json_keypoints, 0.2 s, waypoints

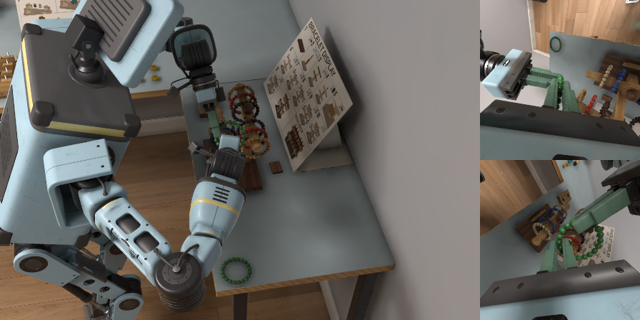R 413 -141 254, 24 78 -58, 31 50 81, 11. L 396 -103 287, 9 -61 -79, 23 78 -58, 10. Base. Camera 92 -1253 1481, 21 64 -74, 96 -29 1
{"right": {"points": [384.9, -234.8, 323.9, 408.4, -149.1, 241.8, 418.1, -133.3, 267.1]}, "left": {"points": [385.9, -30.0, 382.2, 399.9, -91.0, 278.7, 392.8, -114.7, 296.1]}, "base": [0.0, 0.0, 0.000]}

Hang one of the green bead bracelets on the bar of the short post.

{"right": {"points": [384.9, -234.9, 323.9, 406.5, -152.2, 236.9, 420.0, -130.3, 272.0]}, "left": {"points": [385.6, -29.9, 382.2, 398.5, -94.9, 281.7, 393.8, -110.6, 293.2]}, "base": [0.0, -0.1, 0.000]}
